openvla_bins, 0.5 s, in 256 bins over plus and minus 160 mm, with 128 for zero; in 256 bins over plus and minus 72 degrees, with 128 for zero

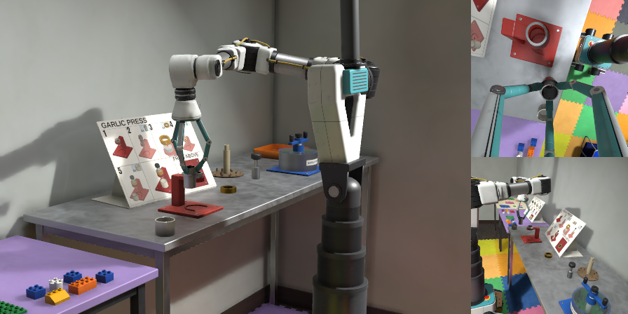R -135 33 2007, 4 98 21, 67 13 -73, 31, tips 0 -21 198, 19 11 199, -19 11 198. Base. Camera 551, 1 -98 -18

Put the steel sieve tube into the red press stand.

133 88 194 133 110 121 23 128 128 128 128 128 128 128 128 128 128 128 128
